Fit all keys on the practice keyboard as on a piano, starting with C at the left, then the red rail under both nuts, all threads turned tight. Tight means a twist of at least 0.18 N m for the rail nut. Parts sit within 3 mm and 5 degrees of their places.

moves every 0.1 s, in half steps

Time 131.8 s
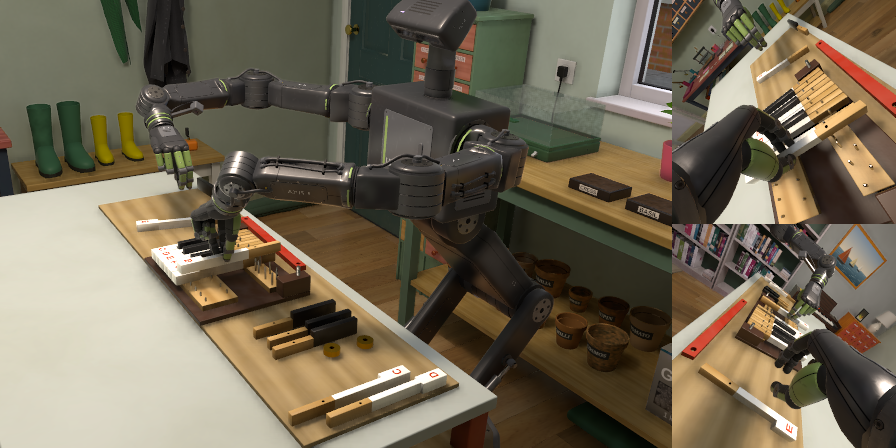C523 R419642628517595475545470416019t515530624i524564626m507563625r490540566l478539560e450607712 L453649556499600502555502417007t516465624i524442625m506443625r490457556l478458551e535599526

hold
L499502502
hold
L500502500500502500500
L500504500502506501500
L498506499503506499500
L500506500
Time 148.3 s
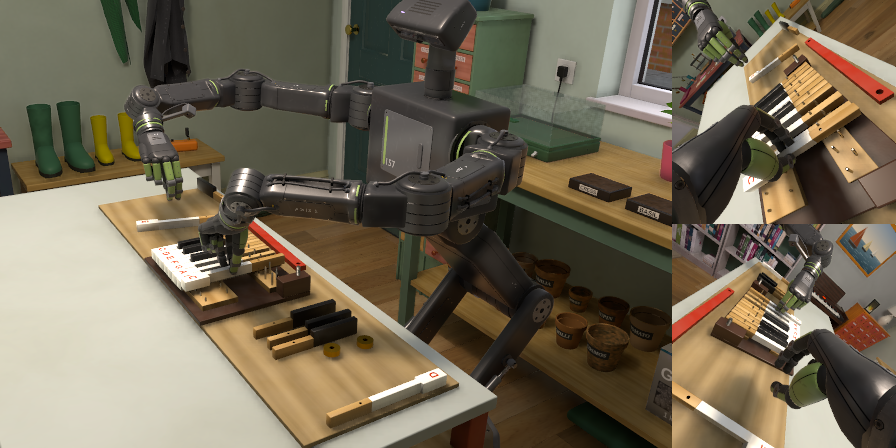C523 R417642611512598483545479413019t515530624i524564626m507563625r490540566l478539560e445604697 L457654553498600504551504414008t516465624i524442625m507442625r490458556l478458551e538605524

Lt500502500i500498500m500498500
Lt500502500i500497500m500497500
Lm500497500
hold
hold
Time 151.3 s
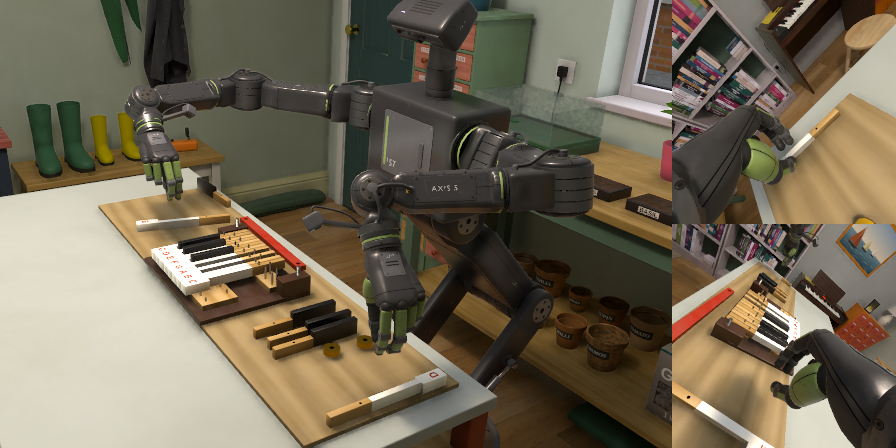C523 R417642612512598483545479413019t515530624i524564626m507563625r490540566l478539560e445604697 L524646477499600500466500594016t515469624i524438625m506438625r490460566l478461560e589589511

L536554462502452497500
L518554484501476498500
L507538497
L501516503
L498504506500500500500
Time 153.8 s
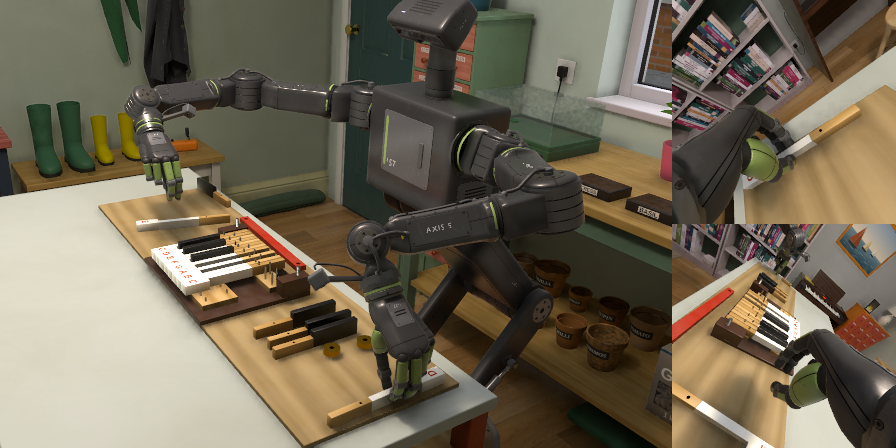C523 R417642611512598483545479413019t515530624i524564626m507563625r490540566l478539560e445604697 L529663471500600501446499584008t515465624i523442625m507443625r490460564l479461558e586596510

Lt501487496r500500497
Lr500500497l501500498
Lr500500497l501499498
Lr500500497l500500498
Lr500500497l500500498
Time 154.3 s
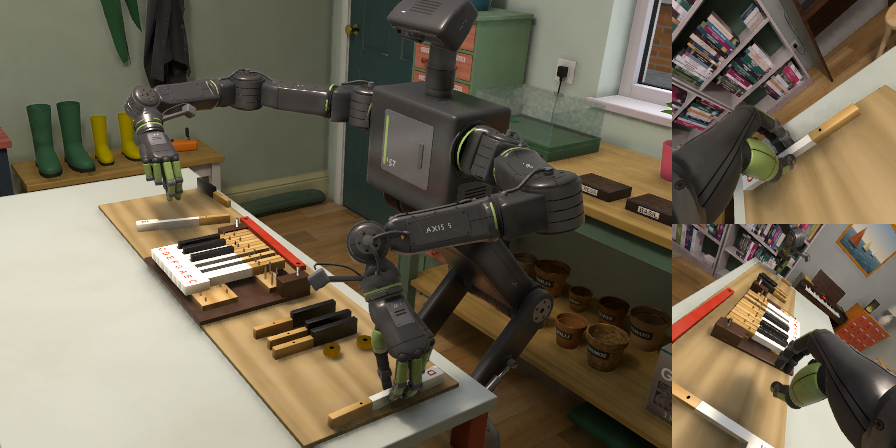C523 R417642611512598483545479413019t515530624i524564626m507563625r490540566l478539560e445604697 L529663471500600501446499584008t515465624i523442625m506443625r490460560l479460554e586596510

hold
Lr500499498l500499498
L499496504
L499476504e516492501
L495448507500502500500r499499498l500499499e522486503
L486416517500516500500e527484504
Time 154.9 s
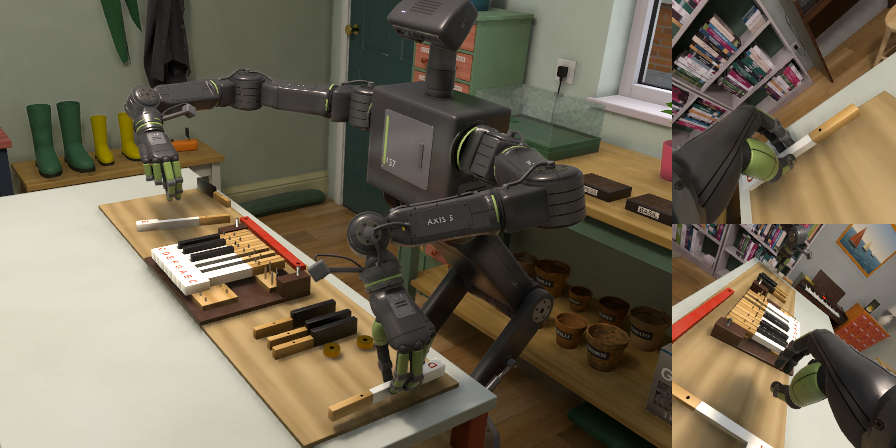C523 R417642611512598483545479413019t515530624i524564626m507563625r490540566l478539560e445604697 L529659471500600501446499584008t515465624i523442625m506443625r490459558l479459552e586593510

R498502503 L476404532500532500500e537480506
L459430549500552500500r500498499l500499499
L448470562500566500500
L443496563502572501500
L443502563502574501500
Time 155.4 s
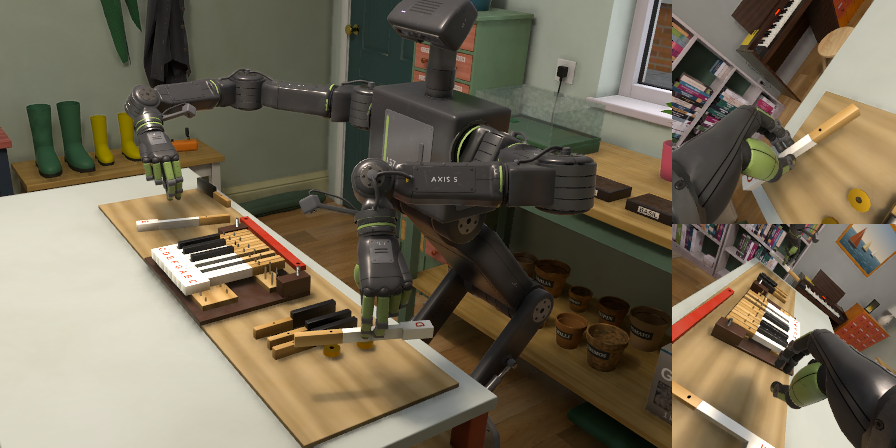C523 R417642612512598483545479413019t515530624i524564626m507563625r490540566l478539560e445604697 L518643484500600501493499600008t515465624i523442625m506443625r490457556l478458551e590589511

L443502565502574501500e538512502
L443500565502574501500
L443500565502574501500
L443500565502574501500
L443500565501574503500
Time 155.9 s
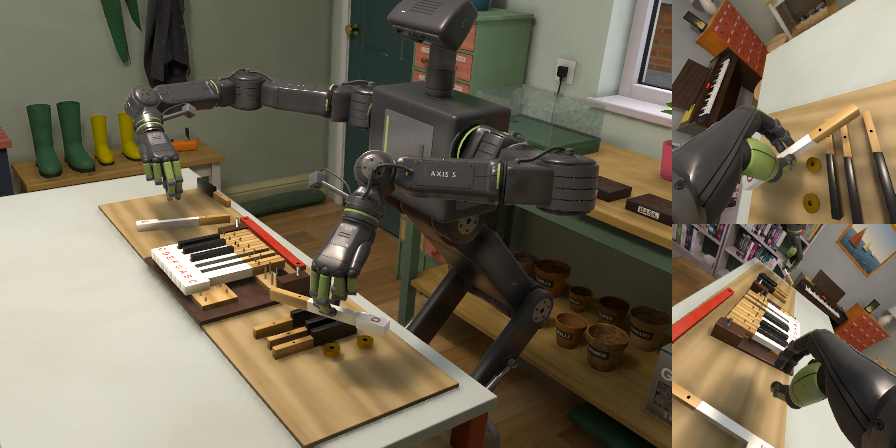C523 R417642612512598483545479413019t515530624i524564626m507563625r490540566l478539560e445604697 L505643499501600501553498585008t515465624i523442625m506443625r490457556l478458551e590589511

L442500564501574503500e520512499
L443502563501574503500e510508500
L443502563501574503500
L443502565502574501500
L443502565502574501500
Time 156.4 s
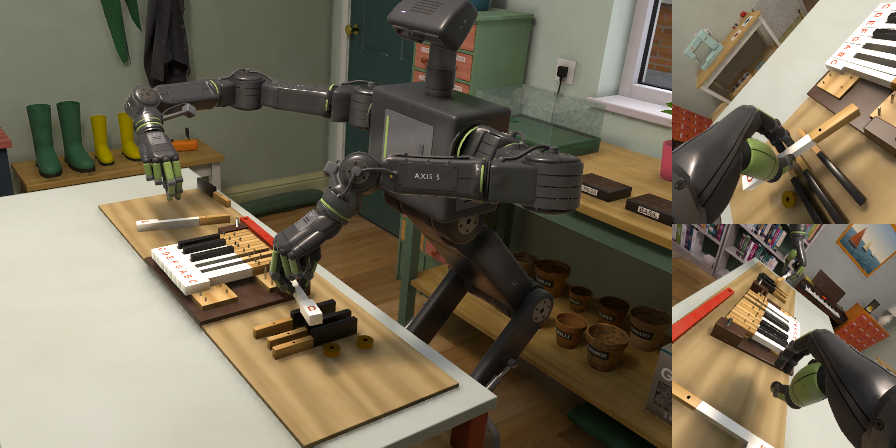C523 R417642612512598483545479413019t515530624i524564626m507563625r490540566l478539560e445604697 L489643517501600501597499525008t515465624i523442625m506443625r490457556l478458551e583589511

L443500563502574504500
L444500564501574503500
L444502564501574503500
L443502565501574503500e449530504
L443502565501574503500t500488496
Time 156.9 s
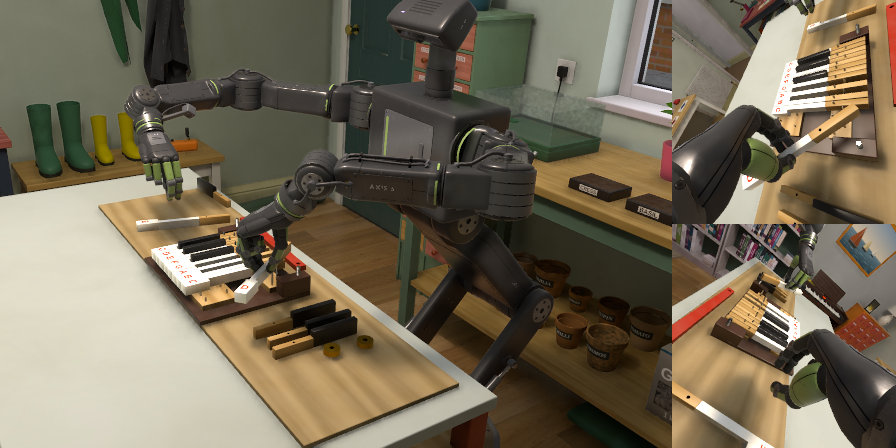C523 R416642611512598483545479413019t515530624i524564626m507563625r490540566l478539560e445604697 L474643534500600502590501457008t515465624i523442625m506443625r490457556l478458551e565592513

L446502565501574503500
L450506563501570503500
L456510554499562504500
L471522536499540502500
L487534515499518502500e497524498
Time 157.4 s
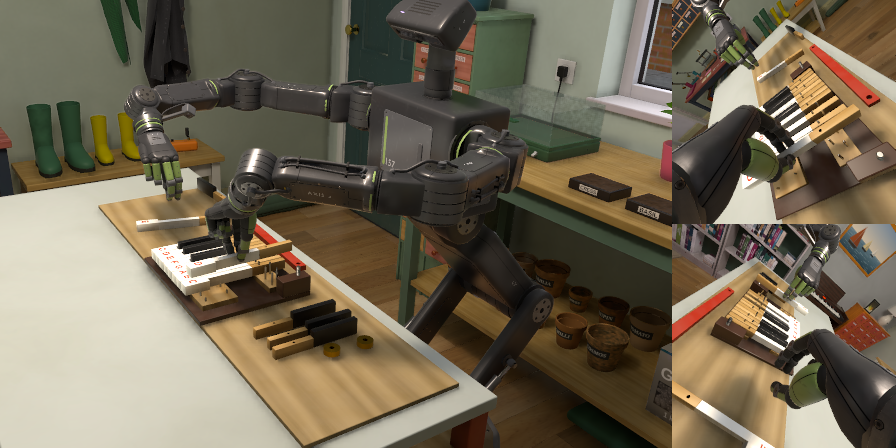C523 R416642612512598483545479413019t515530624i524564626m507563625r490540566l478539560e445604697 L462644547499600503554504416008t515465624i523442625m506443625r490457556l478458551e543600521

L498526503e516516487
Le523510484
hold
L499498504
hold
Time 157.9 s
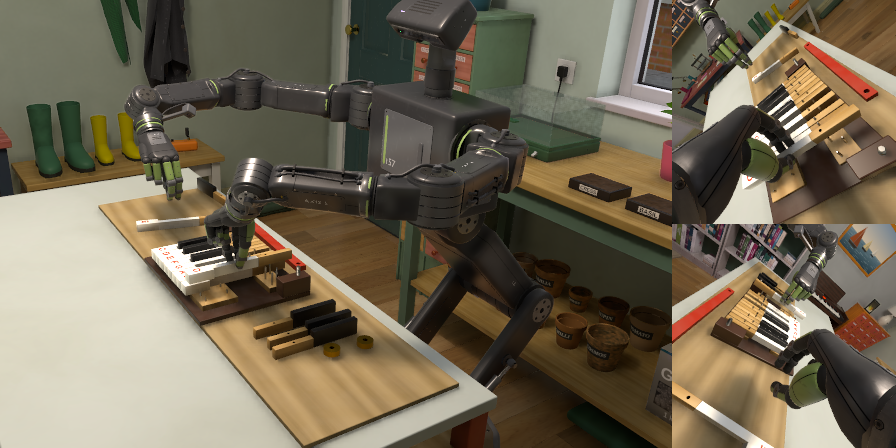C523 R417642612512598483545479413019t515530624i524564626m507563625r490540566l478539560e445604697 L461648548498600503551504414008t515465624i523442625m506443625r490457556l478458551e542601521

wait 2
L501502503
L501504503
L502508501500498500500
L502510501499498502500
L502510501
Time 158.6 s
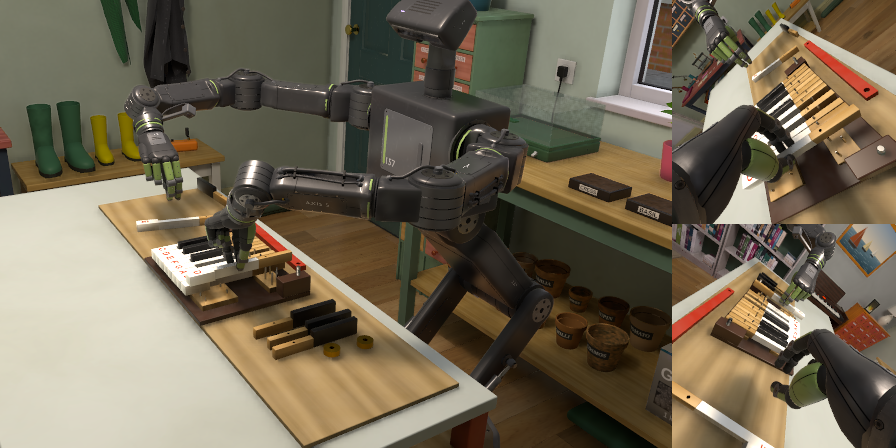C523 R416642612512598483545479413019t515530624i524564626m507563625r490540566l478539560e445604697 L461650548498600503552504415008t515465624i523442625m506443625r490457556l478458551e543602521

L499508502
L497508501
L498508503
L501508503
L502506504
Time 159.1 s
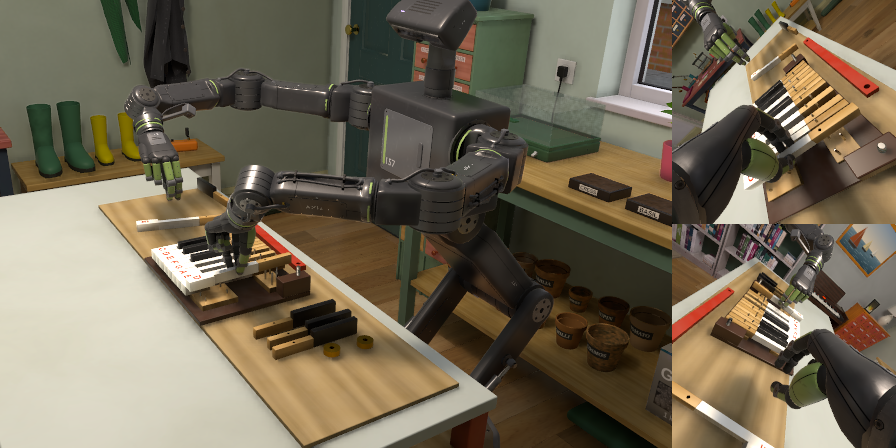C523 R416642612512598483545479413019t515530624i524564626m507563625r490540566l478539560e445604697 L461651548497600503552504415008t515465624i523442625m506443625r490457556l478458551e543603521

hold
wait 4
L499502502
hold
Li499507497
L501500503
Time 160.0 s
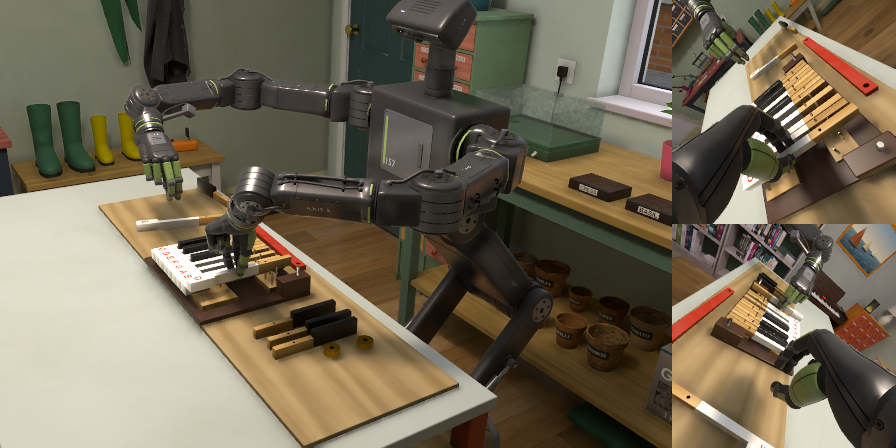C523 R416642612512598483545479413019t515530624i524564626m507563625r490540566l478539560e445604697 L461652548497600503552504415007t515465624i523442625m506443625r490457556l478458551e543603521

hold
hold
L499506504501502498500
L499510504501504498500
L498514506499504497500
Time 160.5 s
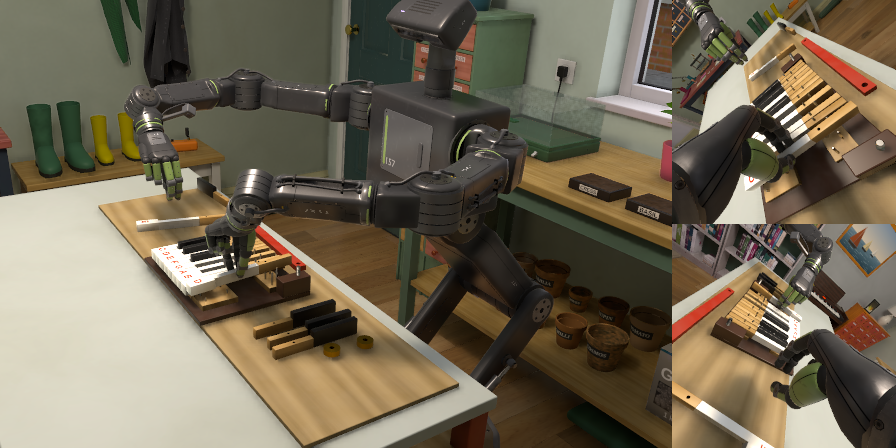C523 R416642612512598483545479413019t515530624i524564626m507563625r490540566l478539560e445604697 L461653548498600503551504414007t515465624i523443625m506443625r490457556l478458551e542604521

L498514506498504499500
L499516504
L501514503
L501510503
L501504503
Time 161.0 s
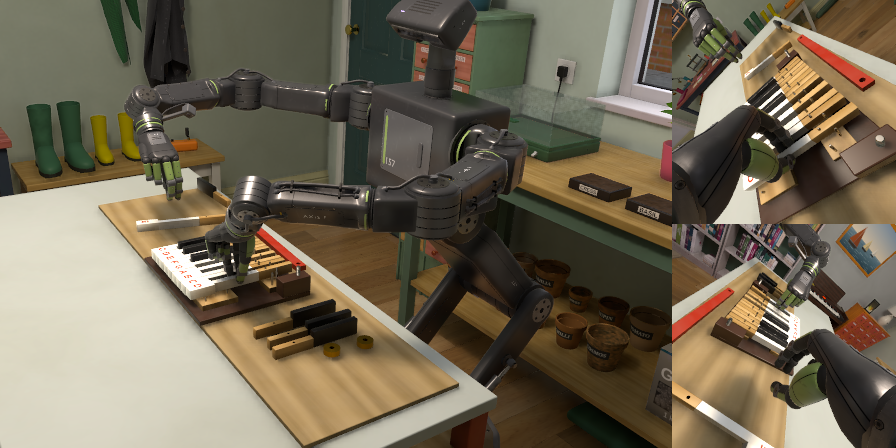C523 R417642611512598483545479413019t515530624i524564626m507563625r490540566l478539560e445604697 L461656548498600503549503413007t515465624i523443625m506443625r490457556l478458551e542606521

hold
hold
R501502520507504505500 Lt500494499i499503499m500503499
R502504540514510507500i500498499 Lt500499500i500501500m500501500
R500514560519516511500t500505499i499496499m500498499r500500499l501500499 L501498503t500502500i500498500m500498500
R501532569521518512500t499500500i500499500m499500500r500501500l501500500 L501494503i500498500m500497500
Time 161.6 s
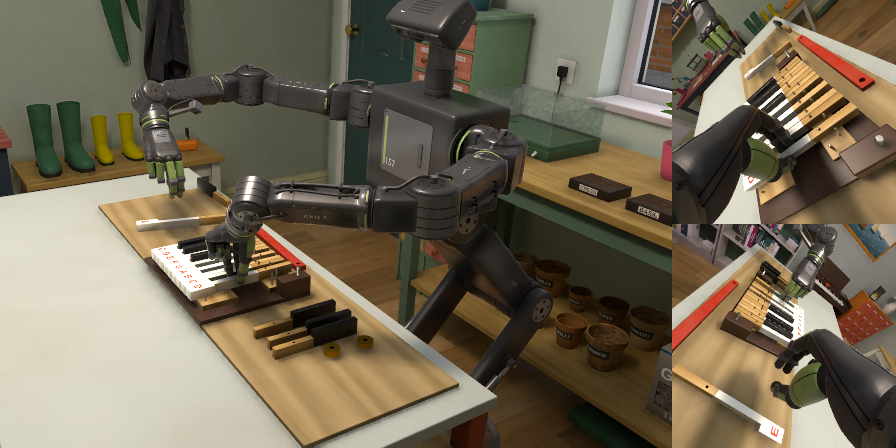C523 R417643619506599491540490409017t515531624i524562625m507563625r490540566l479539559e447602704 L461656548498600503549503413010t515467624i524441625m506442625r490457556l478458551e542606521

R501554552516514509500t500505499i500498500m500498500r500500499e505490521 L499472504e523486487
R500566529508508506500t501509498i500496499m500496499r500500497l500500498e501506506 L502448497e527474485
R498560513t501513496i499494498m500494498r500500497e499508497 L517434468505496503500t500503500i500496500m500496500r500501502l500501501e548478472
R498544506502500501500t500496501i500502500m500501500r500500501l500500501 L540436435509492504500r500502506l500502503e576490460
R499520502l500500502 L559456407513488506500r500502504l501502506e595506453
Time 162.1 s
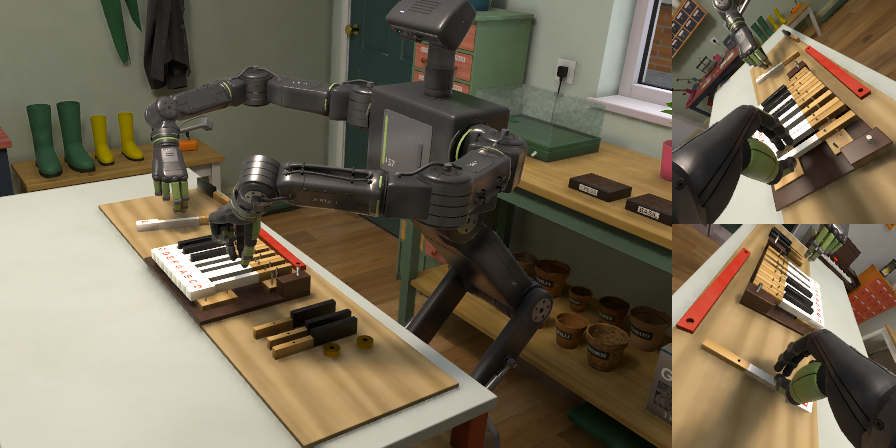C523 R417657627501600499534499406003t516540622i523558624m506558624r490540564l479539558e449605711 L465643541496600506552507415017t515469624i523437625m506437625r490458558l478459552e548600518

Rm500504502 L568486394514486507500m501498500r500501506l501501503e603522456
Rr500500501 L568504394513486506500r500501505l501502503e590530464
R498502503 L560502405511488505500r500501505l501501503e575522476
L544504433509492504500r500500502
L528500456506494502500r500500501
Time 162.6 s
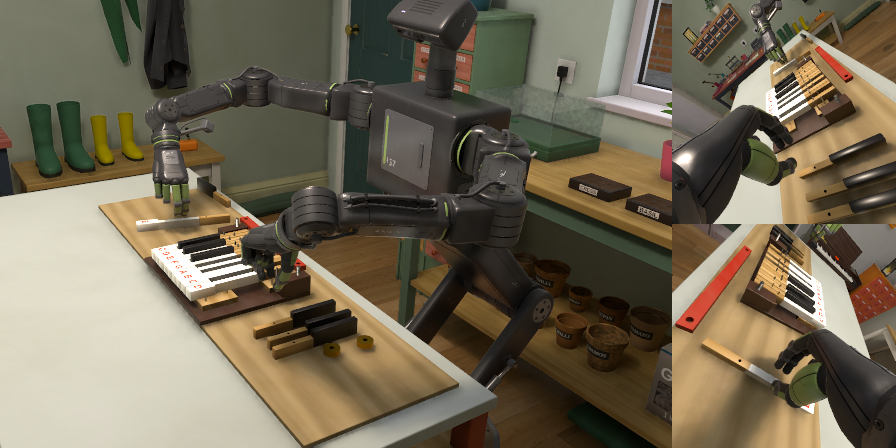C523 R417657627500600499534499406016t515532624i524562625m506563626r490540566l479539559e449605711 L480641516490598516560519422019t515470624i523436625m507435625r490460565l479461558e565603511

L514500480l500500501
L505502496500500500500l500500501
hold
hold
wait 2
R499512502
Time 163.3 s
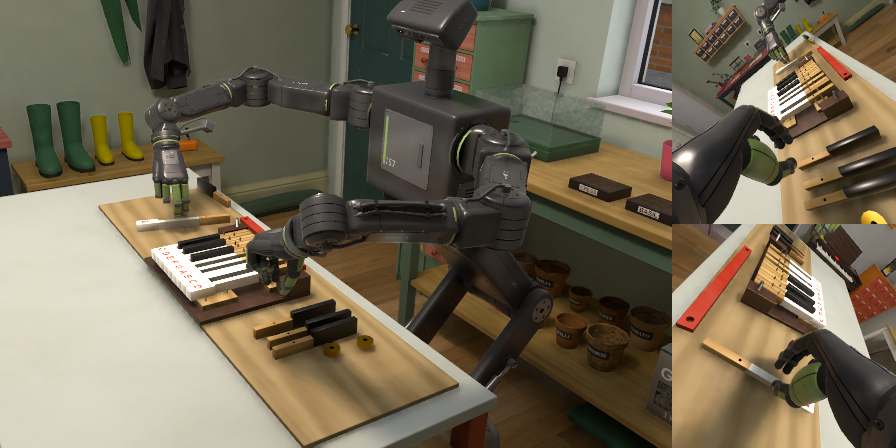C523 R417657627501600499534499406016t515532624i524562625m506563626r490540566l479539559e449605711 L482641512488598518561521423020t515470624i523436625m507435625r490460566l479461559e567604511

R501520503
R499526504
R498526503
R496524502
R499518502
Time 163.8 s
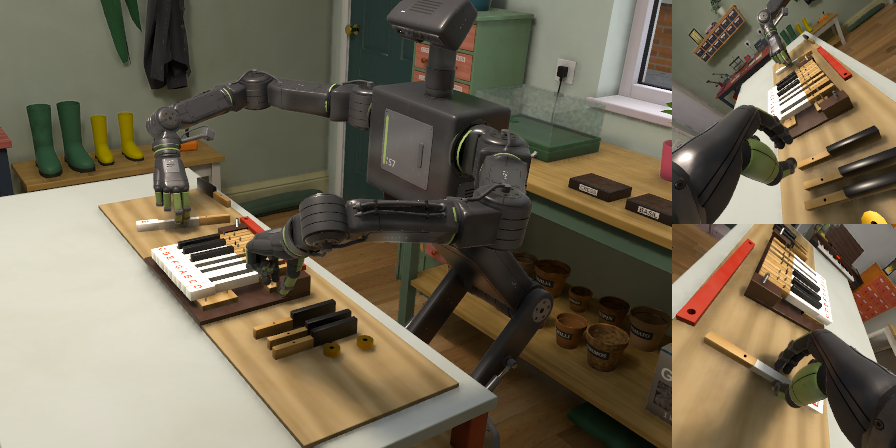C523 R417663627501600499534499406016t515532624i524562625m506563626r490540566l479539559e449607711 L482641512488598518561521423020t515470624i523436625m507435625r490460566l479461559e567604511

R499510502
hold
hold
Rt500505500i500497500m500494499
hold
Ri500496500m500495500
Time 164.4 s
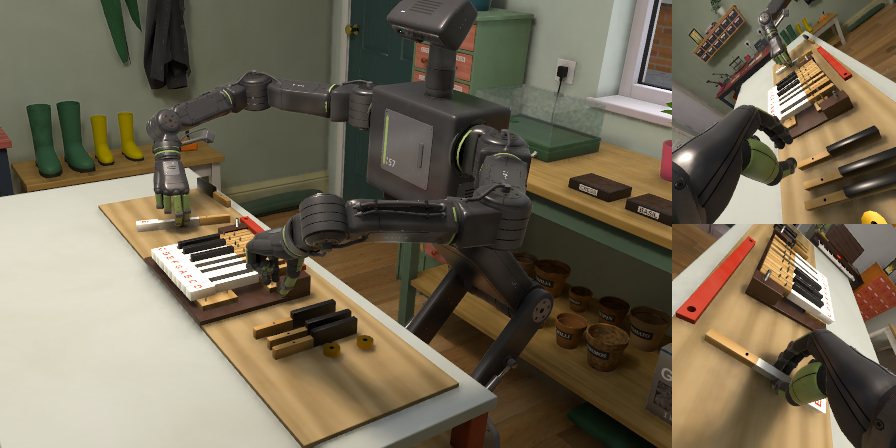C523 R417664627501600499534499406011t515534624i524561625m506560625r490540566l479539559e449608710 L482641512488598518561521423020t515470624i523436625m507435625r490460566l479461559e567604511

Rt500499500i500496500m500501500
hold
Rt500505499i500500499m500497499
Rt501512497i499499499m500494498r500500498l500500498
Rt501516495i499496498m499492497r500500497l501500497
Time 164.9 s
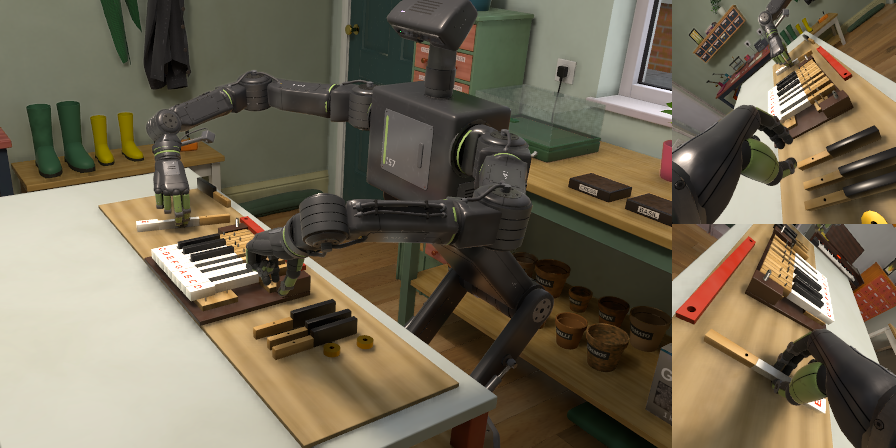C523 R417664627501600499534499406009t515535624i524559625m507558625r490540566l478539559e449607710 L482641512488598518561521423020t515470624i523436625m507435625r490460566l479461559e567604511

Rt501515495i499494498r500500497
Rr500500497l501501497
Rt501513496i499493498r500500497
Rr500500497l500500498
Rr500500497l500500498
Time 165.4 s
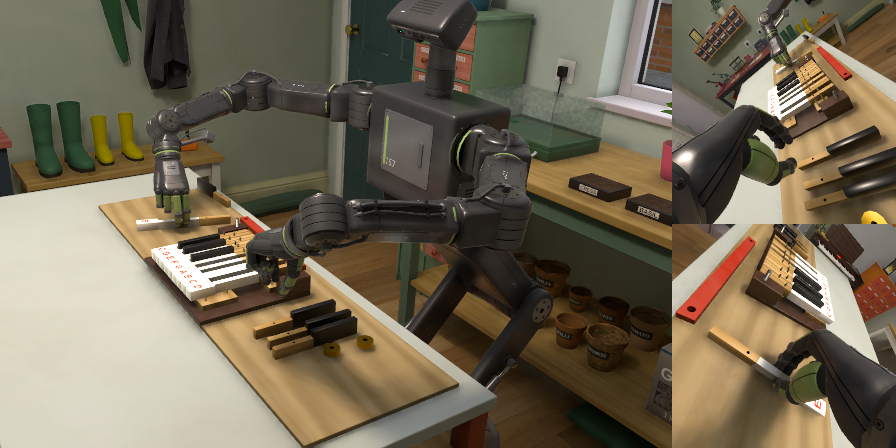C523 R417664627501600499534499406007t516536624i524558625m506558625r490540561l479540555e449608710 L482641512488598518561521423020t515470624i523436625m507435625r490460566l479461559e567604511

hold
Ri499494498m500493497r500501497l500501498
R499498502
R499478502
R498450499t500514495r500501499l500501499
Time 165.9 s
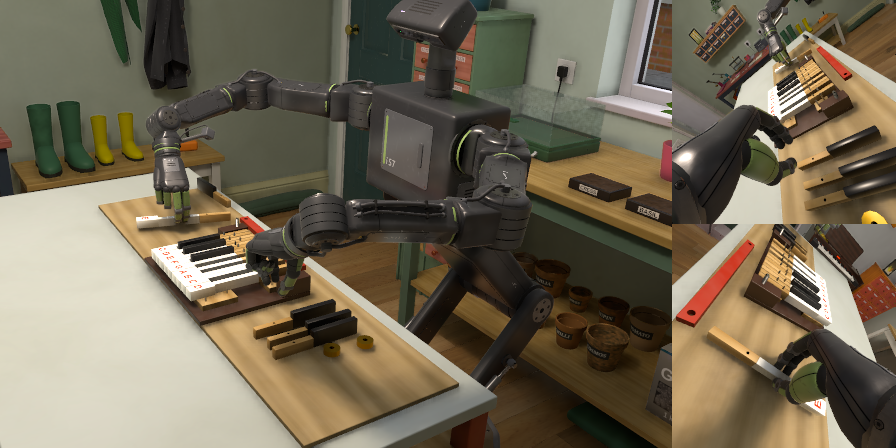C523 R417660627501600499534499406007t516536624i524558625m506558625r490541557l478541552e449607711 L482641512488598518561521423020t515470624i523436625m507435625r490460566l479461559e567604511

R507420486
R518406466499496497500e488456465
R535428434499492497500r499501499e482456444
R552464407500492500500e475466420
R558490394500490500500e476476408
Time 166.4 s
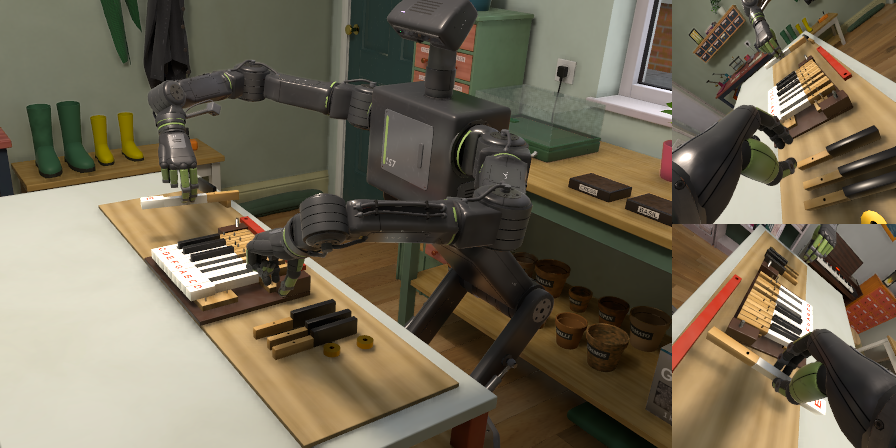C523 R426643610501600500539499408007t515536624i524558625m506558625r490542556l478542551e447600703 L482641512488598518561521423020t515470624i523436625m507435625r490460566l479461559e567604511

R559498393498490499500e478480400
R561502394498490499500e482480391
R561502394497490501500e488482383
R559502393497490501500e495484376
R562502392498490499500e504484367
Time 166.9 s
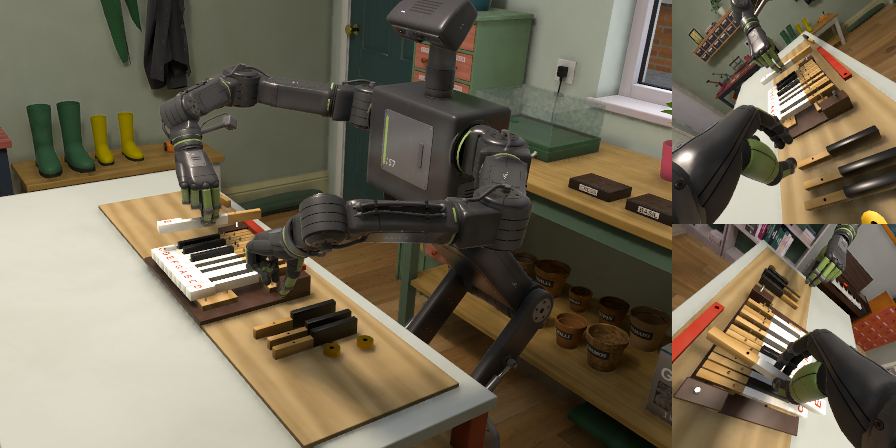C523 R443643580501600499547498412007t515536624i524558625m506558625r490542556l478542551e443598681 L482641512488598518561521423020t515470624i523436625m507435625r490460566l479461559e567604511

R562500392498490499500e514482362
R561502394497490501500e524488359
R561502394497490501500e536494352
R559502395497490501500e547498353
R557508403497490501500e558502355
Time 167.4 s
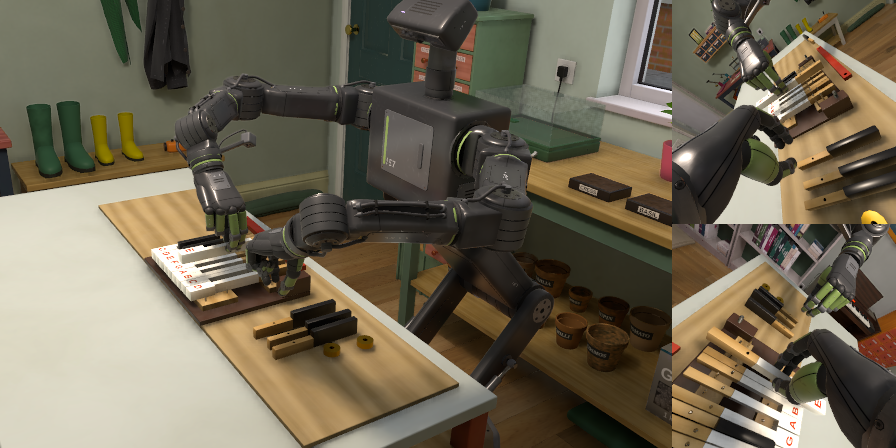C523 R457643553502600498555498416007t515536624i524558625m506558625r490542556l478542551e448597652 L482641512488598518561521423020t515470624i523436625m507435625r490460566l479461559e567604511

R549516417497492501500e562510373
R531528451498496499500e552514402
R513536485498498499500
R501526503
hold
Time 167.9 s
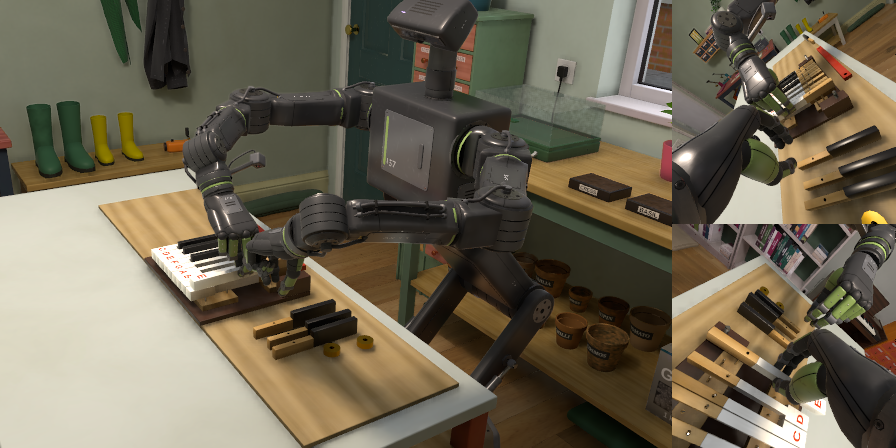C523 R464649541502600498558497419007t515536624i524558625m506558625r490542556l478542551e454601639 L482641512488598518561521423020t515470624i523436625m507435625r490460566l479461559e567604511

hold
hold
R504506505498500503500
R505512506
R503512507498500503500
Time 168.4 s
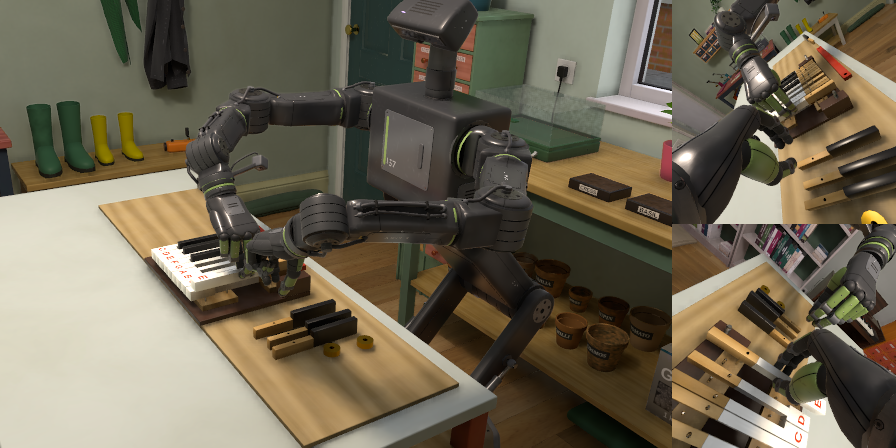C523 R465651541501600496559497419007t515536624i524558625m506558625r490542556l478542551e453601640 L482641512488598518561521423020t515470624i523436625m507435625r490460566l479461559e567604511

R501510506
R498508503
R498508503
R499508504
R501508506
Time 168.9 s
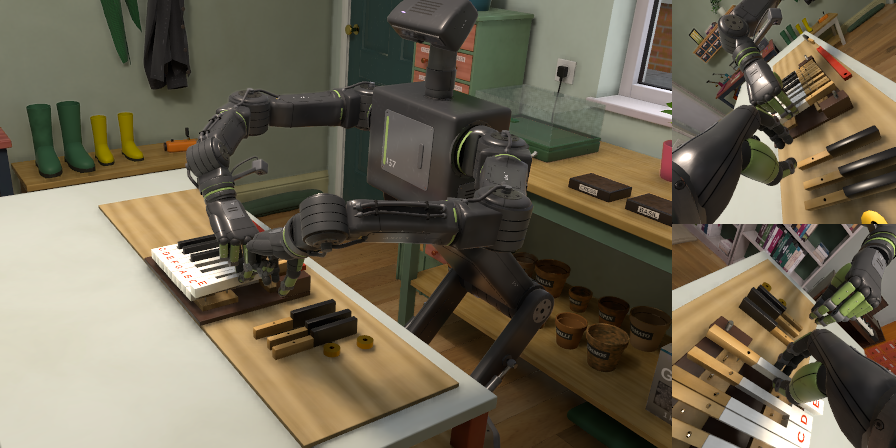C523 R465652541500600496559497419007t515536624i524558625m506558625r490542556l478542551e453602640 L482641512488598518561521423020t515470624i523436625m507435625r490460566l479461559e567604511

hold
Rt501513496m500492496r500501500
hold
hold
R501506506500502500500
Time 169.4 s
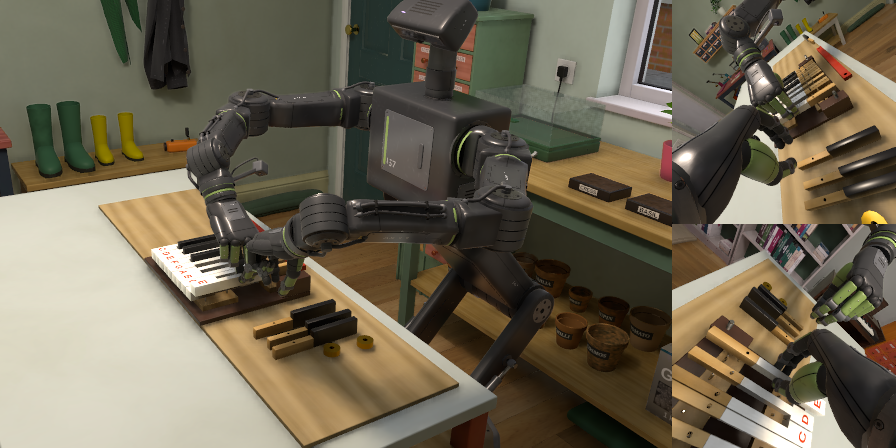C523 R465653541500600496559497419007t516536624i524558625m507558625r490543556l478542551e453603640 L482641512488598518561521423020t515470624i523436625m507435625r490460566l479461559e567604511

R499512504
R499514504501502498500
R499512504501504498500
R501508506
hold
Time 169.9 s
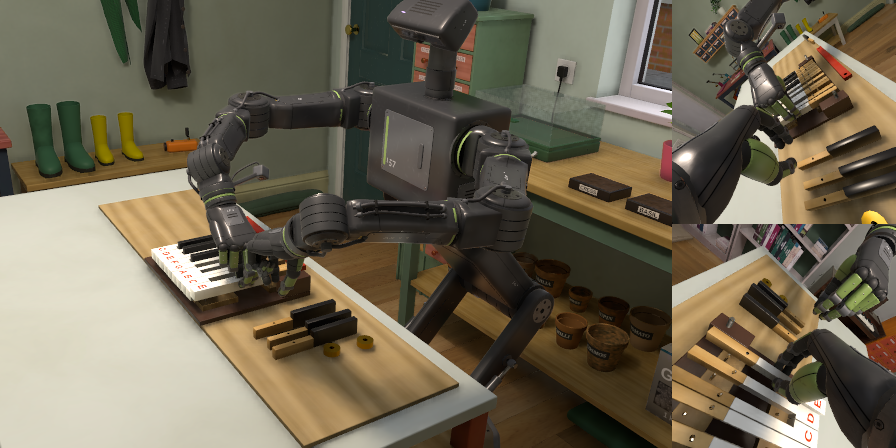C523 R465655541501600497556497417007t516536624i524558625m507558625r490543556l478542551e453604640 L482641512488598518561521423020t515470624i523436625m507435625r490460566l479461559e567604511

hold
R499502504t500510497i499496499m499494498 L504500505500484500500
Rt500503499i500499499m500498499 L508500506503466499500t500497500i500503500m500504500
R501500506t500499500i500501500m500501500 L514502507504444501500t501497500i500501500m500502500e596502488
R501492506t500497500i500503500m500503500 L516502509504428501500i500502500m500503500
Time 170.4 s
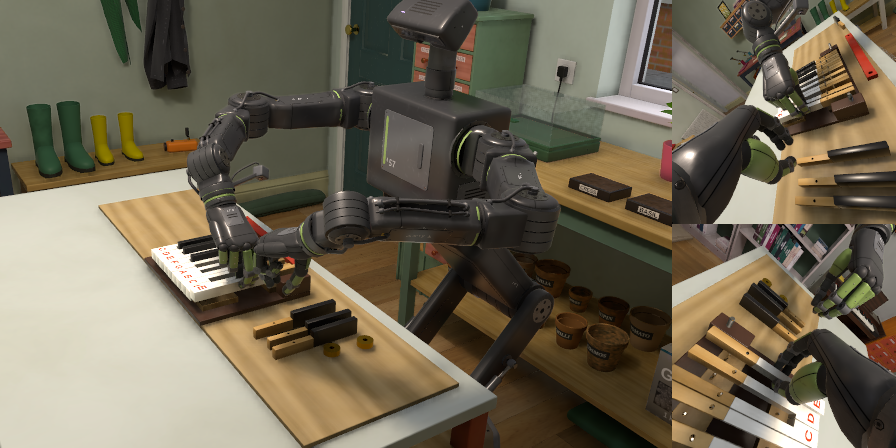C523 R465655541501600497556497417010t516534625i524559625m507559625r490543556l478542551e453604640 L484641512483597516581523446015t515468624i523438625m507438625r490460566l479461559e577603509

R501470506 L516500509504422501500t500497499m500502499
R498450511499500497500t500500499i500501500m500500499 L515500510507422500500t500500501m500501500e598488506
R480448532t500497500i500502500m500503500r500499502l501498502 L514500512507430500500t500497500i500501500m500502500e576484509
R464456556497502498500i500502500r500498506l500499503e495470514 L511500512506438499500t501492498i500504499m499504499r500500497l500499498
R453466569495504497500r500499505l500498506e489474531 L508502513507440497500t500501500i500501500m499500500r500500501l500500501
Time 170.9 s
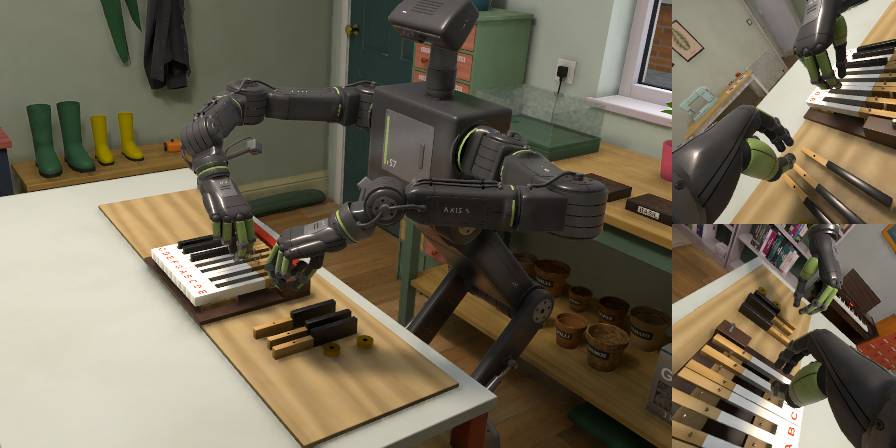C523 R460643548502600495555495417017t515531624i524563625m507563625r490541560l478540554e450599647 L488641513476597507597524507006t516462623i523441625m506442624r490460564l479461558e595597510

R446482579495504497500i500501500r500499503e486488539 L508502513507440497500m500498501r500500501l500500501
R444498585496502495500m500501500r500500502l500500503e486498541 L510504510508440496500i500498501
R437502595496504495500r500500502l501500502 L512502508508434496500e516512501
R429502604496504495500r500500502 L512500508508426496500
R423504612495504494500r500500502 L510502510509422494500
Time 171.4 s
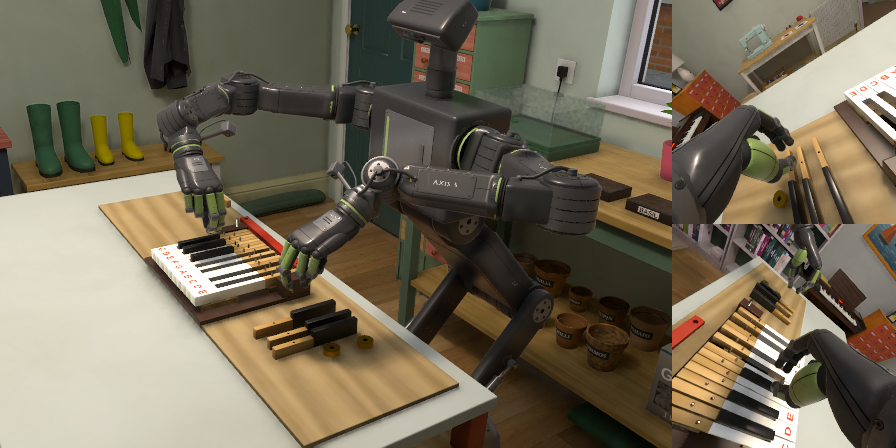C523 R443642573506599491552489415019t515530624i524563625m507564625r490541564l479539559e444600670 L492641514477597498575519564013t515467624i523439626m506439626r490460566l479461560e592596510

R425504613495504494500r500500502l500500501 L508500510510420492500
R425502613495504494500e501502559 L509502508510420492500
R424502611495504494500r500499501e504498551 L512502508511420491500
R428502606496504495500r500499501e505500539 L513500506511422491500
R432504599496504495500e506496531 L510502507512422489500
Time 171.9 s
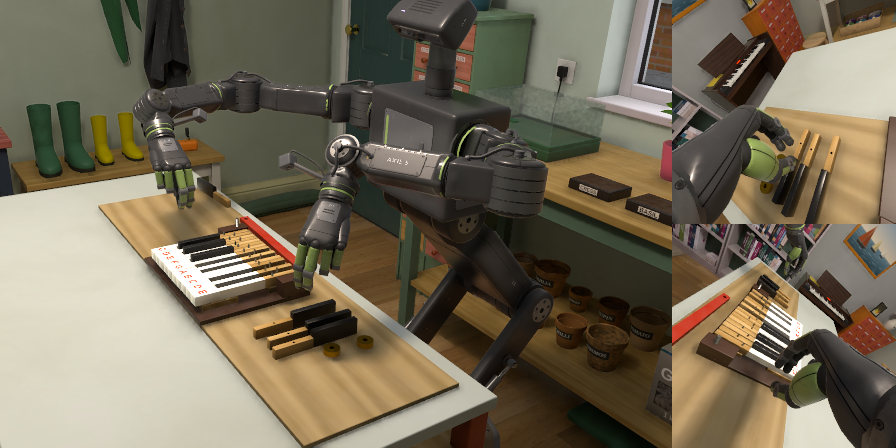C523 R423642602510598484548481414019t515530624i524563625m507564625r490540566l478539559e444605692 L495640515486599494513508599013t515467624i523439626m506439626r490460566l479461560e571591512

R447504578498504496500e503496517 L510504507513422487500e460488512
R463502554499502497500e501496503 L510504507513422487500e467464516
R480500530 L509518504511428488500e476458517
R491504513500500500500 L509548504510436490500e480474515
L508558503507456493500e494492505
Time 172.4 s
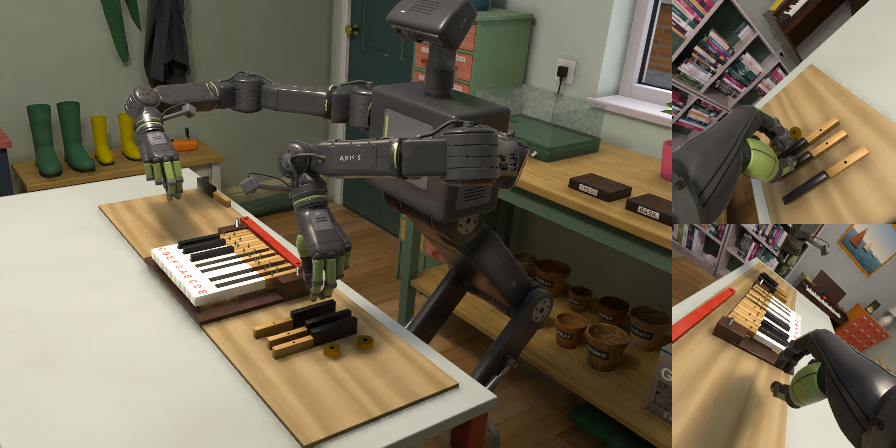C523 R416642612512598483546479414019t515530624i524563625m507564625r490540566l478539559e445606697 L498646516499600499454500589013t515467624i523439626m506439626r490460566l479461560e554582519

L503552502502480497500e509508494
L501534503e522514486
L501516503e528510483
hold
L498500503
hold
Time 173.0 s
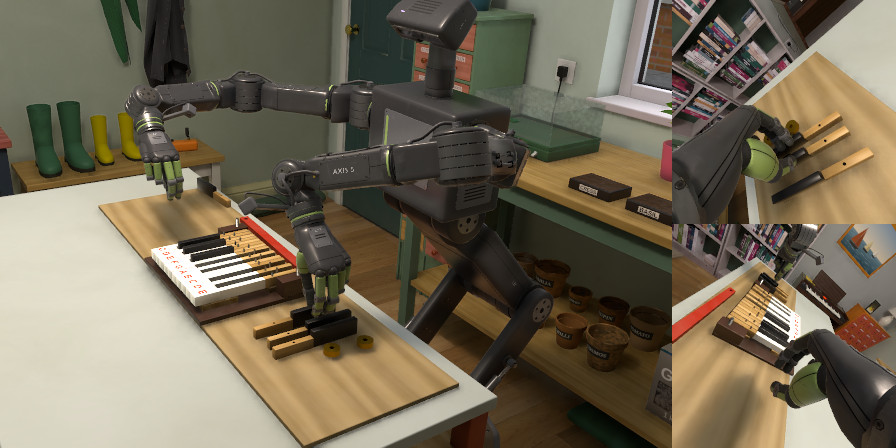C523 R417642612511598483546480414019t515530624i524563625m507564625r490540566l478539559e445606698 L499653516500600500447500585013t515467624i523439626m506439626r490460566l479461560e551583520

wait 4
R499500502
hold
hold
hold
L498508503502498501500
L497516505
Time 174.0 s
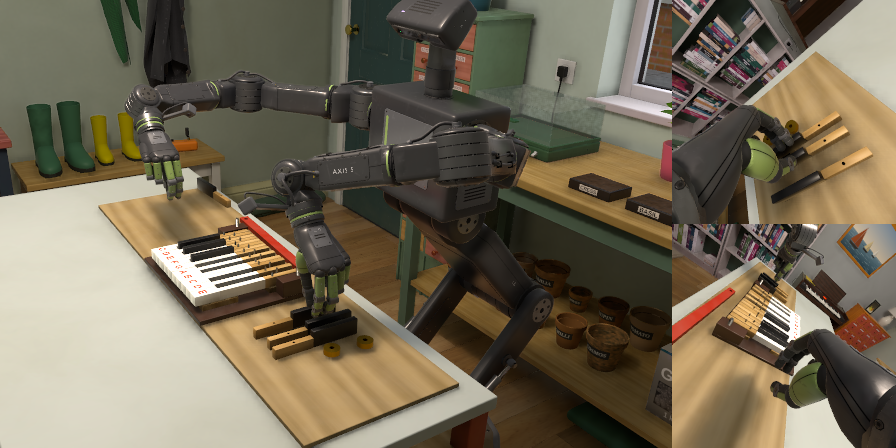C523 R417641612511598483546480414019t515530624i524563625m507564625r490540566l478539559e445606698 L499654516500600501447499584013t515467624i523439626m506439626r490460566l479461560e551583520

L498522503
L498524503
L499522502
L501516503t500495500i500506500m500506500
L501510503
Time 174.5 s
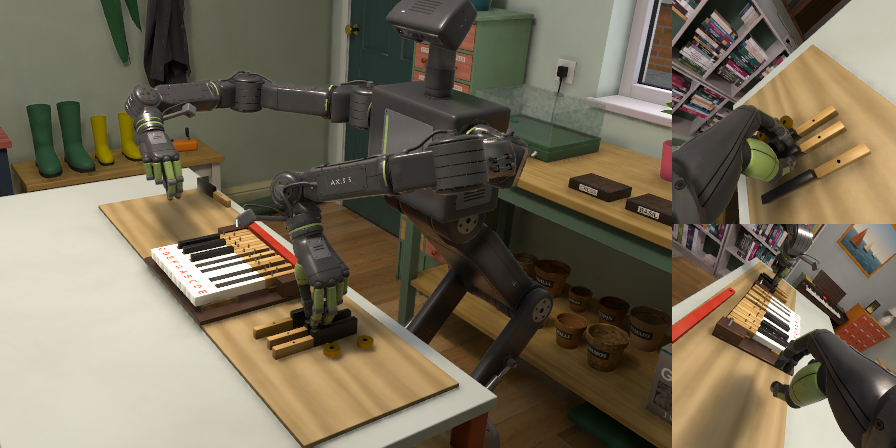C523 R417641612511598483546480414019t515530624i524563625m507564625r490540566l478539559e445606698 L498659516500600501446499584011t515466624i523440626m506441626r490460566l479461560e550586520

Li500506499m500506499
L500502500t500496499i500502499m500502499
Lt501490496i499504498m499504497r500500498l500500498
Lt502484494i499506497m499506496r500500497l501500497
Lr500500497
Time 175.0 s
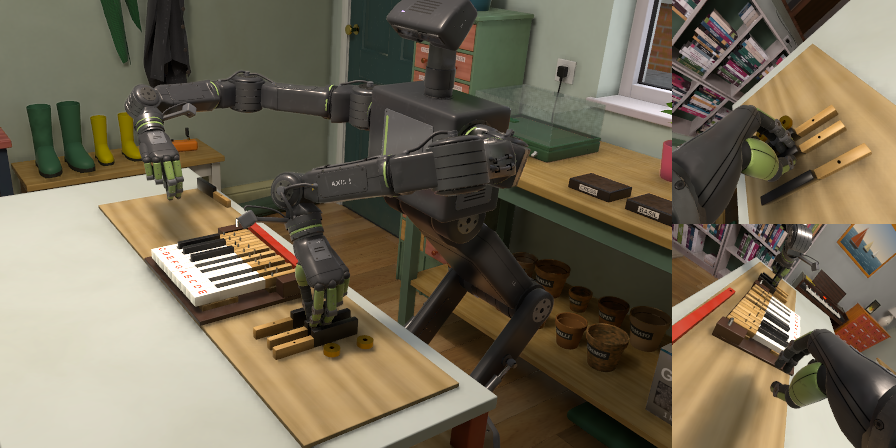C523 R417641612511598483546480414019t515530624i524563625m507564625r490540566l478539559e445606697 L498659516500600501446499584008t515465624i524443625m506443625r490460564l479461558e550586520

Lr500500497l501499497
Li498507498r500500497
L499496504m500507497r500500497l500500498
L499474504r500500497l500500498
L497444505500502500500
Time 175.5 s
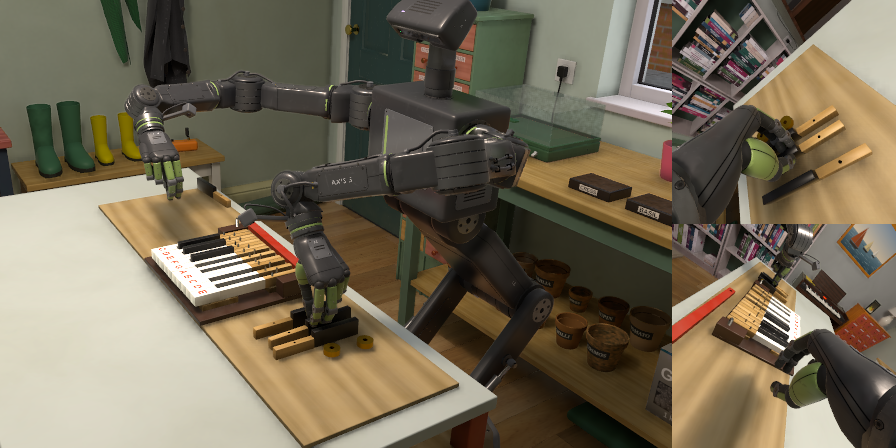C523 R417641612511598483546480414019t515530624i524563625m507564625r490540566l478539559e445606698 L499657516500600501446499584007t515465624i523442626m506443625r490460560l479460554e550585520

L492414512500520500500r500499497l500499498
L486402517500540500500e558452493
L479432524500560500500e560464490
L474476531501574498500r499499499l500499499
L471500531501578498500
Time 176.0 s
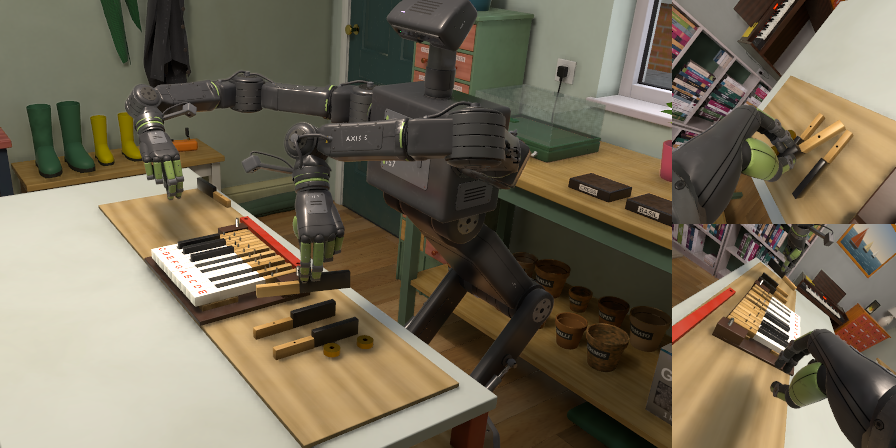C523 R417641612511598483546479414019t515530624i524563625m507564625r490540566l478539559e445606698 L495640521501600502486498599007t515465624i523442626m507443625r490459557l478459552e556576521

L471500529500578500500
L472500530501578503500r500499499e574514470
L474500531501580503500e578518471
L474500531502580501500e575524471
L474500531502578501500e574532470
